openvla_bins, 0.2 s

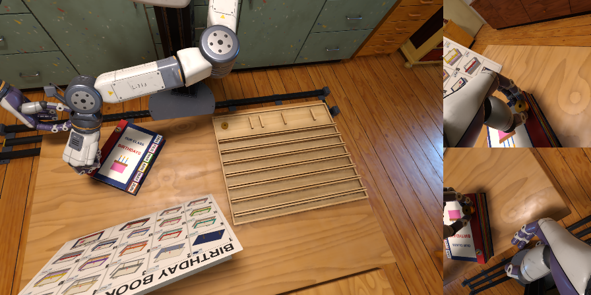R -459 -91 606, 83 -3 55, -37 72 59, 36, tips 15 22 125, 24 73 126, 6 72 125, -10 40 67, -21 39 60. L -373 39 592, -8 40 91, 41 -82 39, 17, tips 15 -30 124, 24 -63 125, 7 -61 125, -10 -43 56, -22 -42 51. Base. Camera 656, 8 -39 -92

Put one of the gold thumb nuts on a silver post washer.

128 128 128 128 128 128 95 128 128 128 128 128 128 128 128 128 128 128 128 128 128 128 128 128 128 123 153 185 5 128 128 128 128 128 128 128 128 128 128 128 128 128 128 128 128 128 128
